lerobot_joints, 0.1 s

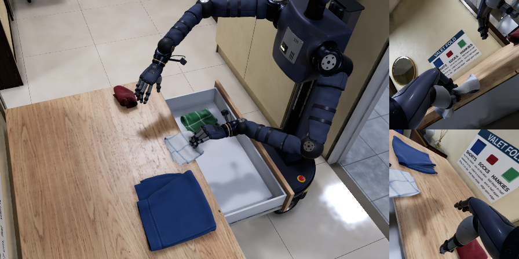R joints 84 29 -93 67 87 -33 0, 723 -97 907, 17 13 -98, 77 60 21, 96, tips 15 -12 123, 21 104 125, 4 106 126, -12 107 122, -28 104 102. L joints 33 36 -71 98 -52 -59 102, 615 140 813, 79 0 -61, -61 1 -79, 0, tips 15 -35 125, 22 -51 126, 4 -50 126, -12 -48 122, -28 -88 110. Torso joints 652. Base. Camera 1085 1075 2046, -30 -60 -74, -92 38 6
{"right_j1.pos": 83.8, "right_j2.pos": 29.5, "right_j3.pos": -93.3, "right_j4.pos": 67.2, "right_j5.pos": 87.3, "right_j6.pos": -32.9, "right_j7.pos": 0.3, "right_grip.pos": 100, "right_thumb_x.pos": 15.2, "right_thumb_y.pos": -12.1, "right_thumb_z.pos": 122.9, "right_index_x.pos": 20.8, "right_index_y.pos": 104.0, "right_index_z.pos": 124.8, "right_middle_x.pos": 4.2, "right_middle_y.pos": 105.9, "right_middle_z.pos": 125.6, "right_ring_x.pos": -12.4, "right_ring_y.pos": 106.6, "right_ring_z.pos": 121.7, "right_little_x.pos": -27.8, "right_little_y.pos": 104.4, "right_little_z.pos": 102.1, "left_j1.pos": 33.5, "left_j2.pos": 36.4, "left_j3.pos": -71.2, "left_j4.pos": 98.0, "left_j5.pos": -51.8, "left_j6.pos": -58.9, "left_j7.pos": 102.3, "left_grip.pos": 0, "left_thumb_x.pos": 15.5, "left_thumb_y.pos": -35.1, "left_thumb_z.pos": 124.8, "left_index_x.pos": 21.9, "left_index_y.pos": -50.5, "left_index_z.pos": 125.7, "left_middle_x.pos": 3.6, "left_middle_y.pos": -50.5, "left_middle_z.pos": 125.8, "left_ring_x.pos": -12.4, "left_ring_y.pos": -47.9, "left_ring_z.pos": 122.1, "left_little_x.pos": -27.7, "left_little_y.pos": -88.1, "left_little_z.pos": 109.6, "t1.pos": 652.2, "forward.pos": 0.0, "left.pos": 0.0, "turn_left.pos": 0.0}

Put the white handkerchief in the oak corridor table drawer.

{"right_j1.pos": 83.8, "right_j2.pos": 29.5, "right_j3.pos": -93.3, "right_j4.pos": 67.2, "right_j5.pos": 87.3, "right_j6.pos": -32.9, "right_j7.pos": 0.3, "right_grip.pos": 100, "right_thumb_x.pos": 15.3, "right_thumb_y.pos": -12.2, "right_thumb_z.pos": 122.9, "right_index_x.pos": 21.0, "right_index_y.pos": 106.3, "right_index_z.pos": 123.9, "right_middle_x.pos": 4.1, "right_middle_y.pos": 105.9, "right_middle_z.pos": 125.6, "right_ring_x.pos": -12.4, "right_ring_y.pos": 106.8, "right_ring_z.pos": 121.6, "right_little_x.pos": -28.0, "right_little_y.pos": 104.4, "right_little_z.pos": 102.7, "left_j1.pos": 34.0, "left_j2.pos": 36.7, "left_j3.pos": -70.9, "left_j4.pos": 98.9, "left_j5.pos": -49.6, "left_j6.pos": -58.8, "left_j7.pos": 100.8, "left_grip.pos": 0, "left_thumb_x.pos": 19.3, "left_thumb_y.pos": -70.1, "left_thumb_z.pos": 108.1, "left_index_x.pos": 18.1, "left_index_y.pos": -30.0, "left_index_z.pos": 115.2, "left_middle_x.pos": 4.8, "left_middle_y.pos": -40.2, "left_middle_z.pos": 119.8, "left_ring_x.pos": -12.2, "left_ring_y.pos": -47.1, "left_ring_z.pos": 121.7, "left_little_x.pos": -27.6, "left_little_y.pos": -89.0, "left_little_z.pos": 109.6, "t1.pos": 652.4, "forward.pos": 0.1, "left.pos": 0.0, "turn_left.pos": 0.0}
